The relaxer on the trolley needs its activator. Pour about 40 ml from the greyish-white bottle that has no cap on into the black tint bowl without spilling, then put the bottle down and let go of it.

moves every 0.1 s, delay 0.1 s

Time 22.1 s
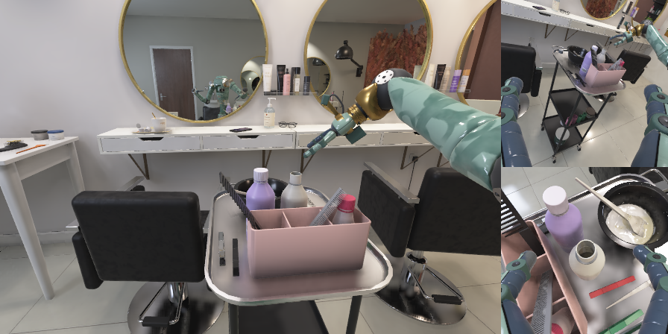C518 R531529367430567524531499595070t500459596i500540597e567518297 L423506253545507589587473458083t500550596i500451597e449540192

hold
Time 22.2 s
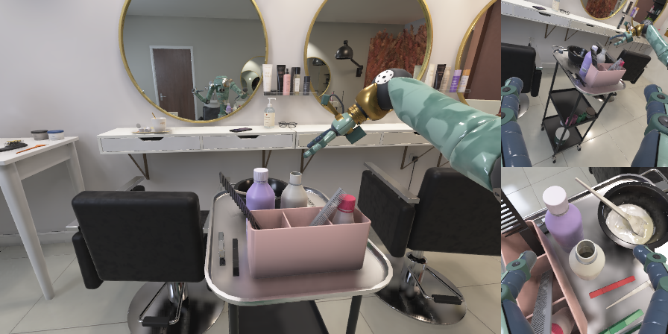C518 R531529367430567524531499595070t500459596i500540597e567518297 L423506253545507589587473458083t500550596i500451597e449540192

done
